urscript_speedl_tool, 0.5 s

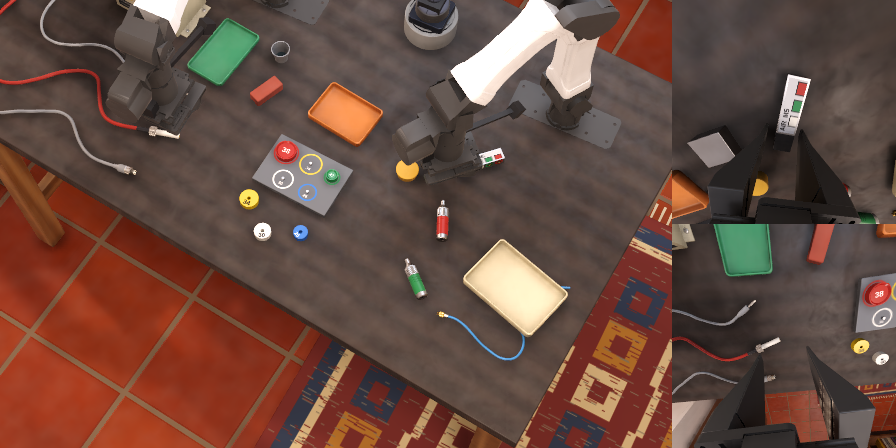R -284 1679 994, 3 100 1, 90 -2 -45, 56. L 214 1779 915, 3 100 2, 31 1 -95, 40. Camera 1799, -1 91 41, 100 1 0

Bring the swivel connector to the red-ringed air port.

speedl(in_tool([0.000, 0.006, 0.000, 0.00, 0.00, 0.03]), a=5) # right
rq_move(85) # right
speedl(in_tool([-0.058, 0.021, -0.151, 0.05, -0.08, -0.66]), a=5) # left
rq_move(120) # left
